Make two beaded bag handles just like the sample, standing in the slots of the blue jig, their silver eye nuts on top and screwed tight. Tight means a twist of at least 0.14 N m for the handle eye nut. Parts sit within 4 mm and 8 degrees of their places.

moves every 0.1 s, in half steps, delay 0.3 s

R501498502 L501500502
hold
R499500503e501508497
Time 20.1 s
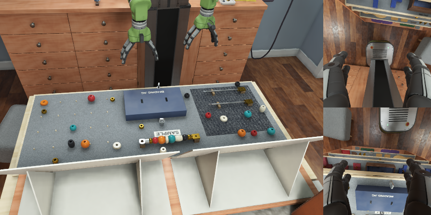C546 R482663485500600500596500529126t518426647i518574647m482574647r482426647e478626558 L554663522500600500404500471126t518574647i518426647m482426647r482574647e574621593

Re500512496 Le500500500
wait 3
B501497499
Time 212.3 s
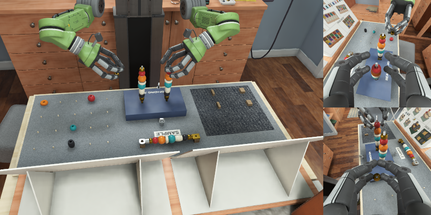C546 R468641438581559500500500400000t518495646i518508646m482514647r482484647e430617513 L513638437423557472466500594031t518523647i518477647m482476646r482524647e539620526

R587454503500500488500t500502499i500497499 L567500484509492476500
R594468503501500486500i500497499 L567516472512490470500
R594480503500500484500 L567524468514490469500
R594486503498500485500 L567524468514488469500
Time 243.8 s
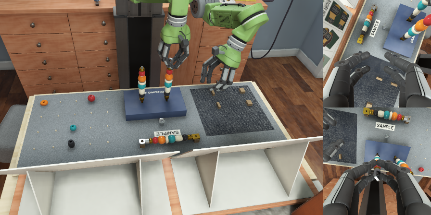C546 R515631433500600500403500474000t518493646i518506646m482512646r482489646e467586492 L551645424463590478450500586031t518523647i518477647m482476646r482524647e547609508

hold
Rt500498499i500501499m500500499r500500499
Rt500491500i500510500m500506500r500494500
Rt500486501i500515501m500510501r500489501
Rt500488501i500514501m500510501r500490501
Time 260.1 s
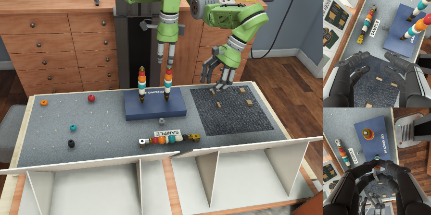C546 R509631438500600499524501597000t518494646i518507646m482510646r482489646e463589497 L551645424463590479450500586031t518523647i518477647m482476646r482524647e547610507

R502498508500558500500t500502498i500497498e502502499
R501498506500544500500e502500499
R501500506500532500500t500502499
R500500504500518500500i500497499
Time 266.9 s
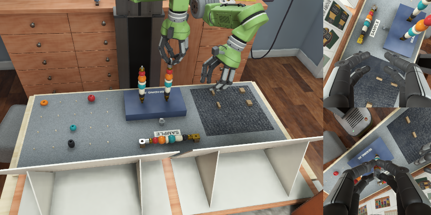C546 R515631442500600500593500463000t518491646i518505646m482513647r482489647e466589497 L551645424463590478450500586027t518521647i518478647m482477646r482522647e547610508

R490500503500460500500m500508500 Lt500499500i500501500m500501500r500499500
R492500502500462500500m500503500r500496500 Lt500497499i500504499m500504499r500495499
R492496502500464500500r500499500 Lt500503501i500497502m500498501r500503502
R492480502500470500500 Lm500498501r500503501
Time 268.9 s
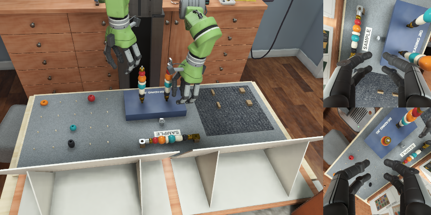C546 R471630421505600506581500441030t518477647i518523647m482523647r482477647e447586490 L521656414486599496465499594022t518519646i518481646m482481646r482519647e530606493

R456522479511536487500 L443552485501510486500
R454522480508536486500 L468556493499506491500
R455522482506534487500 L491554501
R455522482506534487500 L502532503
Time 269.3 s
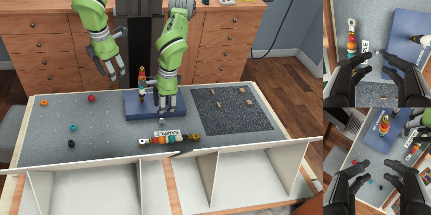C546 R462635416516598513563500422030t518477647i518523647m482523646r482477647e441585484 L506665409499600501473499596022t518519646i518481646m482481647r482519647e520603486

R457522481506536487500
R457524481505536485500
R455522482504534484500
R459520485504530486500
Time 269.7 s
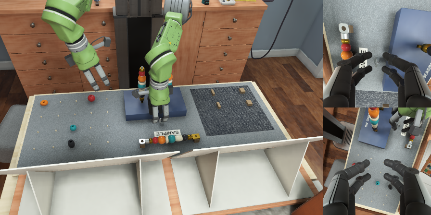C546 R452640412529595513541500409030t518477647i518523647m482523646r482477647e434586481 L505673409500600500474500597022t518519646i518481646m482481646r482519647e518604485

R468516489501524490500
R484506496499514494500 L502500503
R497500502
hold
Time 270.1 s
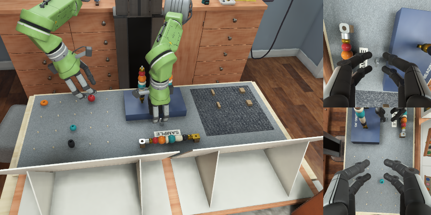C546 R444645407541591508520500402030t518477647i518523647m482523646r482477647e427588480 L505673409500600500474500597022t518519646i518481646m482481647r482519647e519605485

hold
hold
hold
R504498502 L502496503
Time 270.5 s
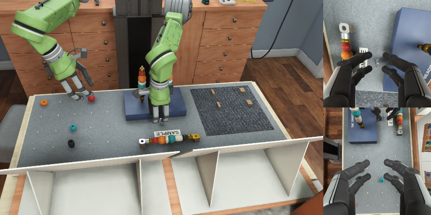C546 R443645407542591507518499402030t518477647i518523647m482523646r482477647e427589480 L505673409500600500474500597022t518519646i518481646m482481647r482519647e519605485

L503496505
R505498504
hold
hold
hold
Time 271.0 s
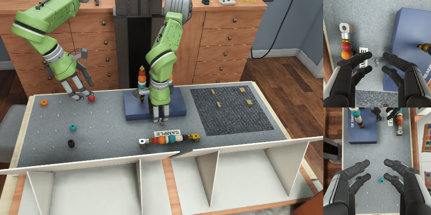C546 R444645407542591507518499402030t518477647i518523647m482523646r482477647e427589480 L505673409500600500474500597022t518519646i518481646m482481646r482519647e519605485

L502512503t500496500i500505500m500505500r500495500
L504524502
L504530502t500495500m500505500r500495500
L504526502t500496500i500505500m500505500r500495500
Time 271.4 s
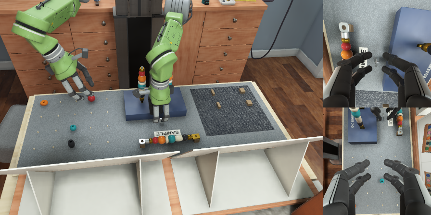C546 R444645407542591507518499402030t518477647i518523647m482523646r482477647e427589480 L505673409500600500474500597022t518519646i518481646m482481647r482519647e519605485

L502518503t500496500i500505500m500505500r500495500
Lt500496500i500505500m500505500r500495500
Lt500496500i500505500m500505500r500495500
Lt500496500i500505500m500505500r500499500
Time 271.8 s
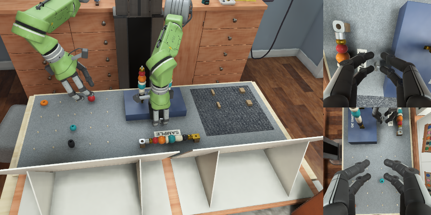C546 R444645407542591507518499402030t518477647i518523647m482523646r482477647e427589480 L506679409500600500474500597010t518513646i518487647m482487647r482513647e519606485

Lt500496500i500505500m500500499
Lt500496500i500504500m500500499r500500499
Lt500499499i500503498m500505498r500495498
Lt500496497i500508496m500511496r500490496
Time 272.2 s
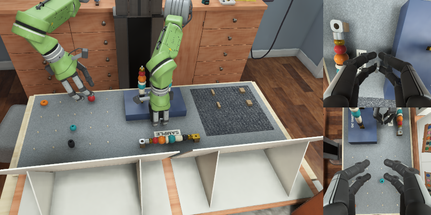C546 R444645407542591507518499402030t518477647i518523647m482523646r482477647e427589480 L505680409500600500474500597000t518508646i518493647m482490648r482510647e519606485

Lt500498498i500505497m500508498r500493498
Lt500498499i500504498
hold
L503486505
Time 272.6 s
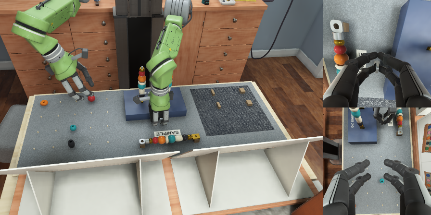C546 R444645407542591507518499402030t518477647i518523647m482523646r482477647e427589480 L505680409500600500474500597000t518507646i518495646m482492646r482510646e519606485

L503460505
L498434508501490502500
L493412516501472502500
L487402526500454500500
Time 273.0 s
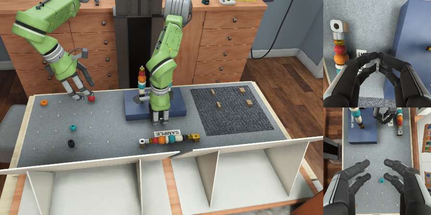C546 R444645407542591507518499402030t518477647i518523647m482523646r482477647e427589480 L505678409500600500474500597000t518508646i518495646m482492647r482510647e519606485

L484396532500442500500
L483392535502436499500
L484392537503434501500
L485394539503434501500
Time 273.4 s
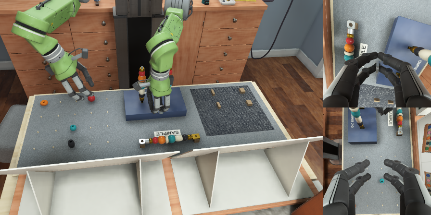C546 R444645407542591507518499402030t518477647i518523647m482523646r482477647e427589480 L503660412500600499452501588000t518508646i518495646m482492647r482510647e518600490

Re500502496 L483400542504436500500e492438518
L478410550504444500500
L471428561503456501500e491466533
Re501504497 L467456570502470499500e491490540
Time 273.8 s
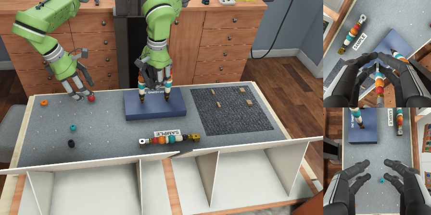C546 R444645407542591507518499402030t518477647i518523647m482523646r482477647e427589480 L500637420499600499417500556000t518508646i518495646m482492647r482510647e517588495

L466480568502484499500e490508538
L473496553e494510529
L488502528e497504511
Le499498498
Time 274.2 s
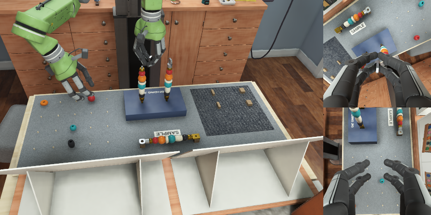C546 R444645407542591507518499402030t518477647i518523647m482523646r482477647e427590480 L493624432500600499405500530000t518508646i518495646m482492647r482510647e515585505

Re500492496
hold
hold
hold
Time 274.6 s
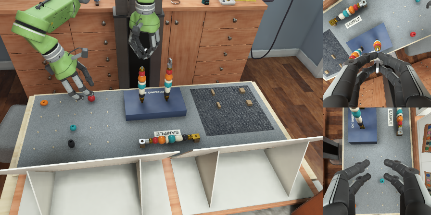C546 R444645407542591507518499402030t518477647i518523647m482523646r482477647e427589480 L491625437500600499404500529000t518508646i518495646m482492647r482510647e515586507

R500496504500500500500
hold
hold
L496502489
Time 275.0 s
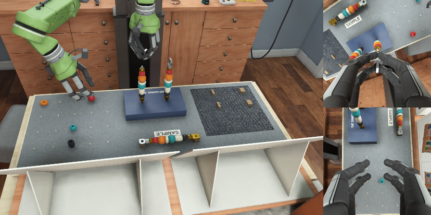C546 R444645407542591507518499402030t518477647i518523647m482523646r482477647e427589480 L491625437500600500404500529000t518508646i518495646m482492647r482510647e515586507

L493506476t500498499i500503498
L492506470
L493506472
L492508479i500503499
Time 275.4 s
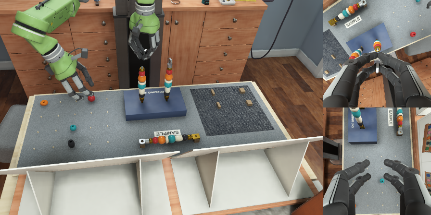C546 R444645407542591507518500402030t518477647i518523647m482523646r482477647e427589480 L490625435500600500404500529000t518508646i518495646m482492647r482510647e514586504

L497512488i500504499
L500512496
L501512502500508500500
L495508507500548500500
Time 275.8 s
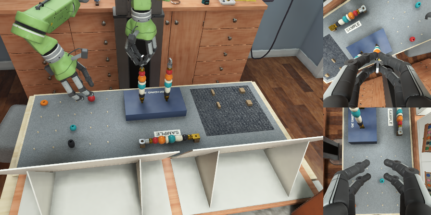C546 R444645407542590507518500402030t518477647i518523647m482523646r482477647e427589480 L488627429500600501404500529000t518507646i518494646m482492647r482510647e512586499

L489500509498592501500
L488500511498614501500
L488500516500616500500
L493500520500618500500
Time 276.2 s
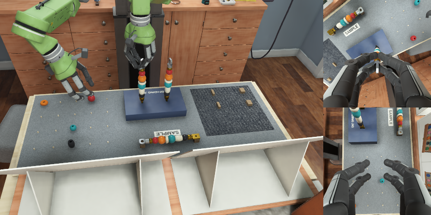C546 R444645407542591507518500402030t518477647i518523647m482523646r482477647e427589480 L487629429500600500414500551000t518508646i518495646m482492647r482510647e512589499

L498500520501618502500
L502500520501618502500
L505500520500616500500
L509502520500616500500
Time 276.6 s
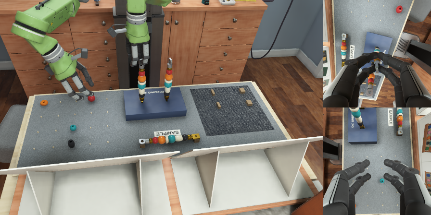C546 R444645407542590507518500402030t518477647i518523647m482523646r482477647e427589480 L484629432500600500483500599000t518508646i518495646m482492647r482510647e511592500

L512500516500616500500
L515500514500618500500
L517500513500618500500
L518500508500616500500
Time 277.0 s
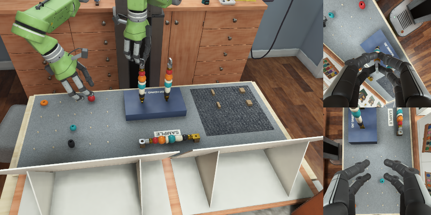C546 R444645407542590507518500402030t518477647i518523647m482523646r482477647e427589480 L485629435500600500564500577000t518508646i518495646m482492647r482510647e512595503

L519500505502618499500
L519500501502618499500
L519500496500618500500
L518500494500616500500
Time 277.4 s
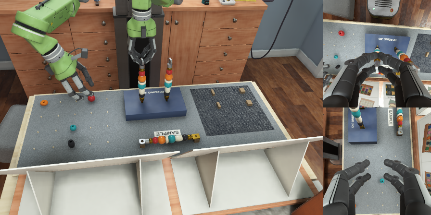C546 R444645407542590507518500402030t518477647i518523647m482523646r482477647e427589480 L489629437500600500600500501000t518508646i518495646m482492647r482510647e514595505

L516500491500618500500
L512500489500618500500
L508500486498616501500
L504500486498616501500
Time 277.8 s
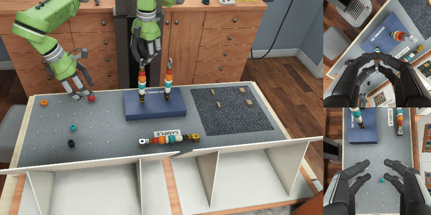C546 R444645407542590507518500402030t518477647i518523647m482523646r482477647e427589480 L492630435500600500566500425000t518508646i518495646m482492647r482510647e515595504

L501500486498618501500
L496500486498618501500
L495500487498618501500
L491500489497618499500
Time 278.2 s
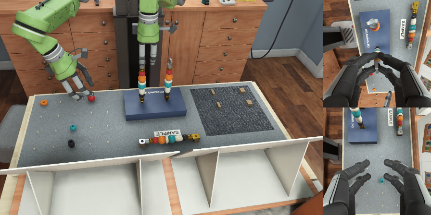C546 R444645407542591507518500402030t518477647i518523647m482523646r482477647e427589480 L493630432499600501485501401000t518508646i518495646m482492647r482510647e515595500

L489500493497610499500
L493500500500570500500
hold
L502500503498504501500
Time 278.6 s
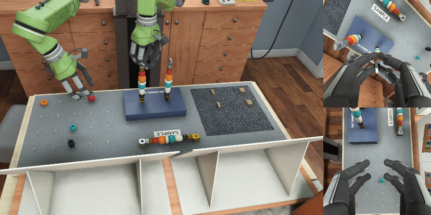C546 R444645407542591507518500402030t518477647i518523647m482523646r482477647e427589480 L491630429500600500415500447000t518508646i518495646m482492647r482510647e513595497

hold
hold
hold
L501502502t500502500i500499499m500502498r500498498
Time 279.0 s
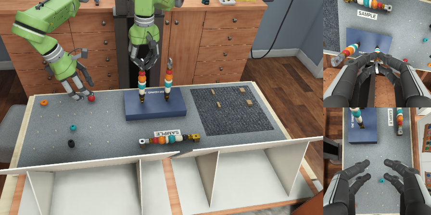C546 R444645407542590507518500402030t518477647i518523647m482523646r482477647e427589480 L491630428500600500406500466000t518508646i518495646m482492647r482510647e513595497

Lt500509500i500490500m500493499r500506499
L502502503500492500500t500513501i500484501m500487500r500512500
L508500507500452500500i500485501m500487500r500512500
L514498513500408500500t500506501r500508501
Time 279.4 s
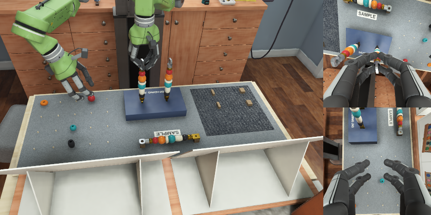C546 R444645407542590507518500402030t518477647i518523647m482523646r482477647e427589480 L490630428500600500406500466002t518511646i518493645m482490646r482511646e513595497

L515498517500386500500m500496500
L513498518500384500500t500501500m500499500
L508498518500384500500
L505498520502384499500
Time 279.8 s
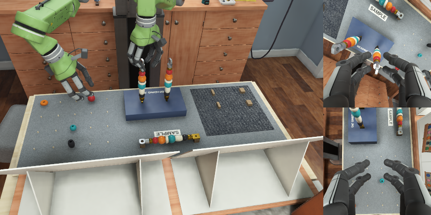C546 R444645407542590507518500402030t518477647i518523647m482523646r482477647e427589480 L492630430499600500438500421027t518521647i518478646m482478646r482522647e515593500

L500498521502384499500
L498498520502384499500e501492513
L494500517500384500500e498504508
L491500517500384500500e497504506
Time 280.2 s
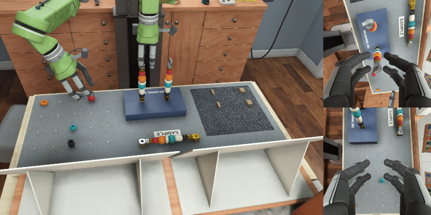C546 R444645407542590507518500402030t518477647i518523647m482523646r482477647e427589480 L493630433500600500520500402028t518522647i518478646m482478646r482522647e516588505

L487498514500384500500e495500503
L485498511502384499500e493500500
L485498506503382501500e493498495
L485498502501382502500e494498494
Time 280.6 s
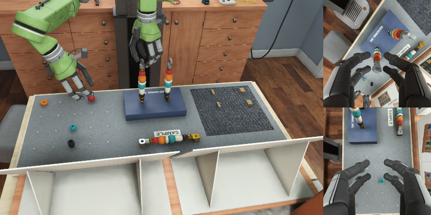C546 R444645407542590507518500402030t518477647i518523647m482523646r482477647e427589480 L491630436500600500587500451028t518522647i518478646m482478646r482522647e515589507

L486498499500384500500e493498492
L486500496500384500500e491498489
L487498494500384500500e492496486
L491498492500384500500e494494485
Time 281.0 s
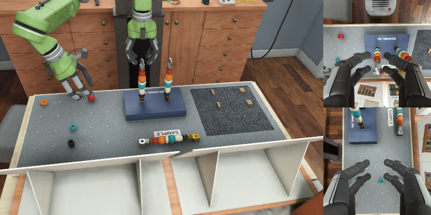C546 R444645407542590507518500402030t518477647i518523647m482523646r482477647e427589480 L487630436500600500594500534028t518522647i518478646m482478646r482522647e514588506

L493498488500382500500e494492485
L496500486500382500500e495496484
L501498486500384500500e497496483
L505498485500384500500e498498485
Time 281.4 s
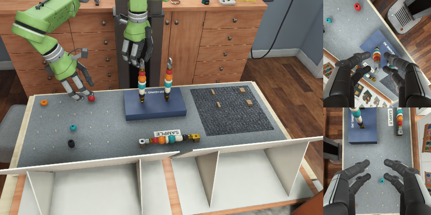C546 R444645407542590507518500402030t518477647i518523647m482523646r482477647e427589480 L485630434500600501535499594028t518522647i518478646m482478646r482522647e512587504

L508498486498382501500e502498487
L512500489497382499500e503500489
L514498492499384498500e504502491
L516498495500384500500e504498491
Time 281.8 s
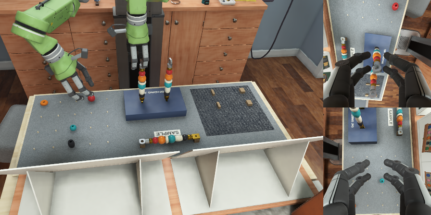C546 R444645407542590507518500402030t518477647i518523647m482523646r482477647e427589480 L485630430500600501451499587028t518522647i518478646m482478646r482522647e512586501

L517498497500384500500e506498494
L518498499500390500500e507496496
L513500502500430500500e505498497
L506498503e501498497
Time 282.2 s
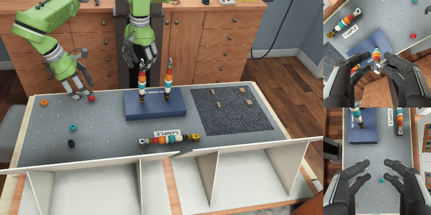C546 R444645407542590507518500402030t518477647i518523647m482523646r482477647e427589480 L488630428500600500402500520028t518522647i518478646m482478646r482522647e513585499

R502498503 Le498500497
hold
Lt500497500i500503500m500502500r500496500
Lt500494500i500505500m500504500r500494500
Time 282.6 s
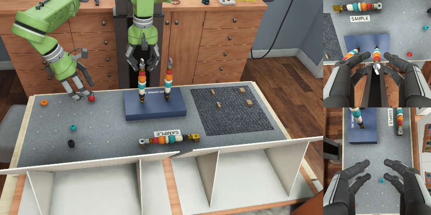C546 R444645407542590507518500402030t518477647i518523647m482523646r482477647e427589480 L489630428500600501401500490028t518522647i518478646m482478646r482522647e513585500

L502498503497500499500m500504500
Lt500494500i500505500m500504500r500494500
Lt500494500i500505500m500504500r500494500
Lt500495500i500505500m500504500r500494500
Lt500494500i500505500m500504500r500494500
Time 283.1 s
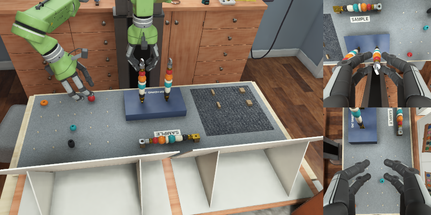C546 R444645407542590507518500402030t518477647i518523647m482523646r482477647e427589480 L489630428500600499401500490017t518515647i518483647m482482646r482516647e513585500

Lt500495500i500505500m500504500r500494500
Lt500494500i500505500m500504500r500494500
Li500505500m500505500r500494499
L502498503500508500500i500505500m500499500r500499499
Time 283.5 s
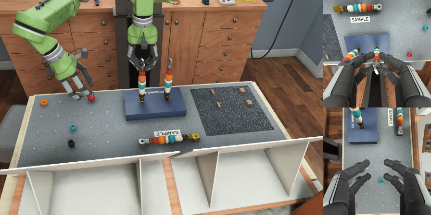C546 R444645407542590507518500402030t518477647i518523647m482523646r482477647e427589480 L489630428500600499401500490004t518508647i518488647m482486646r482510647e513585500

L495498503500548500500t500498499i500502499m500502499r500496498
L487498505500590500500t500495497i500506497m500508497r500491496
L486498508500612500500t500496498i500505497m500507498r500492497
L487498510500616500500
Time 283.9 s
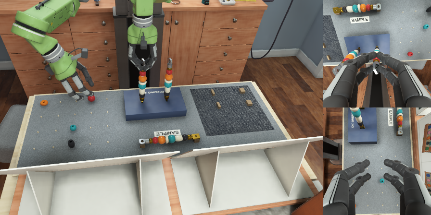C546 R444645407542590507518500402030t518477647i518523647m482523646r482477647e427589480 L489630428500600500400500504000t518505647i518492647m482486647r482508647e513586500

L487498514500616500500m500506498
L490498519500616500500e495512503
Re500502496 L496498521500618500500e499502510
L499498519500618500500e502498511
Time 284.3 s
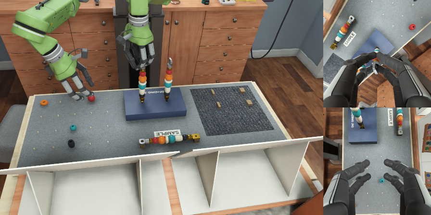C546 R444645407542590507518500402030t518477647i518523647m482523646r482477647e427589480 L485630429500600500436500577000t518505647i518492646m482487647r482507647e511589500

L502498520500616500500
L505498520500616500500
L508498518500616500500
L512498516502618499500i500504498
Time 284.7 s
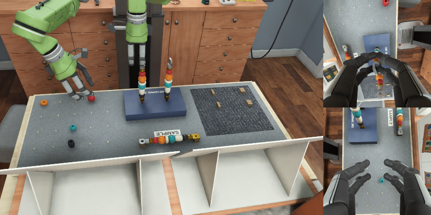C546 R444645407542590507518500402030t518477647i518523647m482523646r482477647e427589480 L485630433500600499517501599000t518505647i518492646m482487647r482507647e512591503

L515498514501618497500
L519500512499616498500
L518498508500616500500
L521498504502616499500
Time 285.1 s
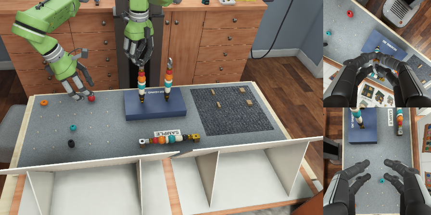C546 R444645407542590507518500402030t518477647i518523647m482523646r482477647e427589480 L487630436500600500586500551000t518504647i518492646m482487647r482507647e513595504

L519498501499616498500
L517498497500618500500t500498498i500504498
L517498493500616500500
L515498489499616498500
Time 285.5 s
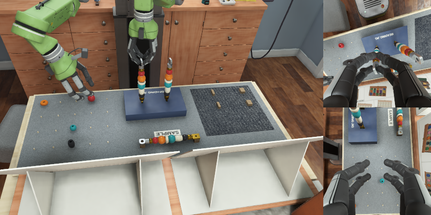C546 R444645407542590507518500402030t518477647i518523647m482523646r482477647e427589480 L490630437500600499595500468000t518504647i518492646m482487647r482507647e514596505

L510498490499616498500i500503499
L507498489500616500500
L504498486500616500500
L501498486498618501500
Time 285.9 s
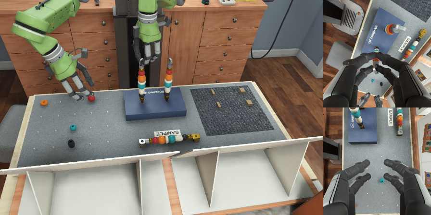C546 R444645407542590507518500402030t518477647i518523647m482523646r482477647e427589480 L493630434500600500537500407000t518505646i518492646m482487647r482507647e515596503

L496498486498618501500
L493498488498616501500
L491498492497616499500
L490498494497610499500
